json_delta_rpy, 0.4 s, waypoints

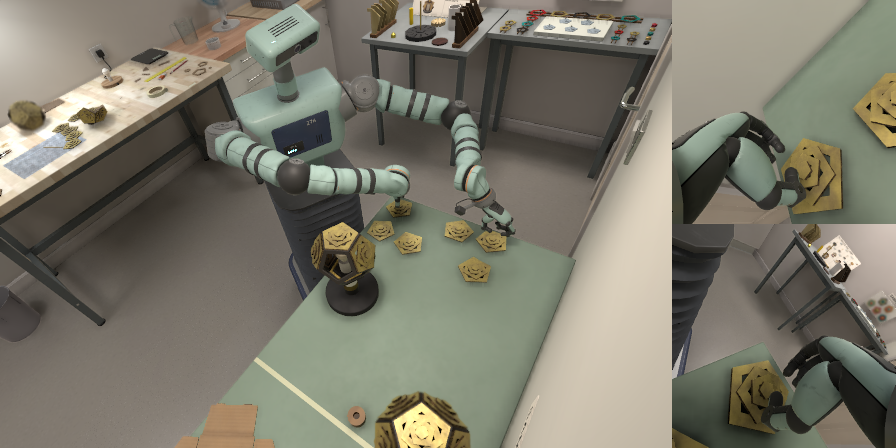R 324 220 41, 0 -1 -100, -74 67 -1, 13, tips 14 21 91, 14 57 91, 5 36 62. L 593 386 41, 0 0 -100, -80 -60 0, 13, tips 14 -21 91, 14 -57 91, 5 -36 62. Base. Camera 1117 -202 927, -67 16 -73, 39 91 -16

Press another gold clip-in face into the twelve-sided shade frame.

{"right": {"position": {"x": 0.5, "y": -0.1, "z": -25.8}, "rotation": {"roll": -0.1, "pitch": 0.0, "yaw": 0.8}, "grip": 0.17, "thumb": {"thumb_x": -0.1, "thumb_y": 0.1, "thumb_z": 0.0}, "index": {"index_x": 0.0, "index_y": -0.8, "index_z": -0.5}, "middle": {"middle_x": 0.0, "middle_y": -0.1, "middle_z": -0.7}}, "left": {"position": {"x": -2.3, "y": -3.2, "z": -25.6}, "rotation": {"roll": -0.1, "pitch": -0.4, "yaw": -4.2}, "grip": 0.15, "thumb": {"thumb_x": -0.1, "thumb_y": -0.1, "thumb_z": 0.1}, "index": {"index_x": -0.1, "index_y": 0.0, "index_z": 0.0}, "middle": {"middle_x": 0.0, "middle_y": 0.0, "middle_z": 0.1}}}
